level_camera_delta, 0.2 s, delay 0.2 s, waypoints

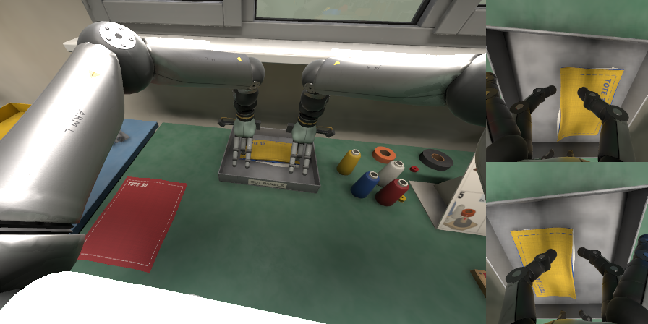R 206 492 482, 1 100 4, -16 4 -99, 33, tips 0 -26 145, 23 103 129, 0 25 147, -23 101 131. L 8 494 516, 0 100 4, 15 -4 99, 33, tips 0 26 145, 23 -102 129, 0 -25 147, -23 -102 129. Base. Camera 1373, 0 75 66, 100 0 0

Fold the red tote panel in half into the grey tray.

R491453475506500499501t500499500i500501500m500500500r500502498 L492453476507500499501t500500500i500500500m500500500r500501501 B501500500
